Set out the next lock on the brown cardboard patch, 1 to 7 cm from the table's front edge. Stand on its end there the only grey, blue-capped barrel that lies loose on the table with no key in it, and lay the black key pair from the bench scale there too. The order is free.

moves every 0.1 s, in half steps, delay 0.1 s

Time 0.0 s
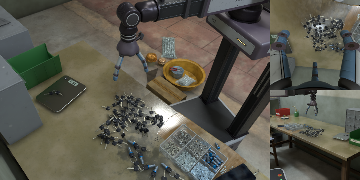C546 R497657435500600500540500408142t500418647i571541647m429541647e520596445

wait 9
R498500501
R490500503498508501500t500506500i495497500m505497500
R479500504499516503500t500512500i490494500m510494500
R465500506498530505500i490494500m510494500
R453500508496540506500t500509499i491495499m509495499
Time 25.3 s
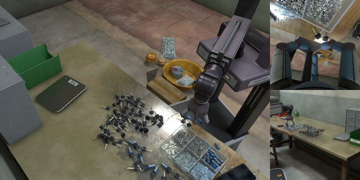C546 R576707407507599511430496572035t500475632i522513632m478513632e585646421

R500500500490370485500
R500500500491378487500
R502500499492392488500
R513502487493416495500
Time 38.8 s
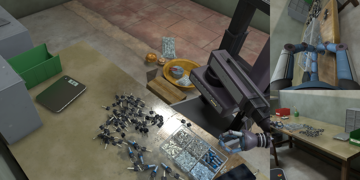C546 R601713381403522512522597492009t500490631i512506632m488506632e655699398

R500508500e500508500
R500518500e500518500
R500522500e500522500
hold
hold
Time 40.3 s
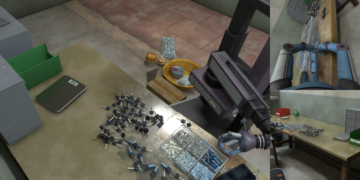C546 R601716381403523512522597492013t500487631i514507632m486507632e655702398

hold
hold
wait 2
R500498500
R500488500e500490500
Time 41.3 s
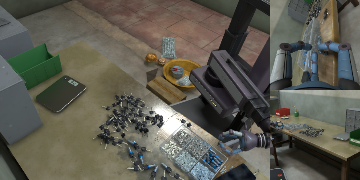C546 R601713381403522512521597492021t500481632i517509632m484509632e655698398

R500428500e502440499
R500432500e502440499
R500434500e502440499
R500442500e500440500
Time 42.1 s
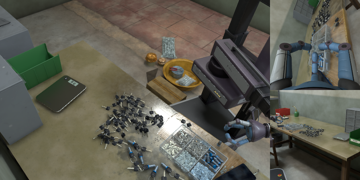C546 R601693381403522512521597492021t500481632i517509632m484509632e655680398

hold
hold
hold
hold
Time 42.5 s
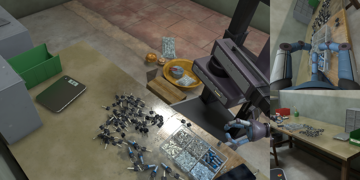C546 R601693381403522512522597492021t500481632i517509632m484509632e655679398

hold
hold
hold
hold
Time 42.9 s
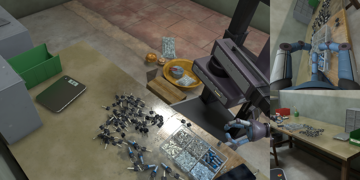C546 R601693381403522512521597492021t500481632i517509632m484509632e655679398

hold
hold
hold
hold
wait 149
done
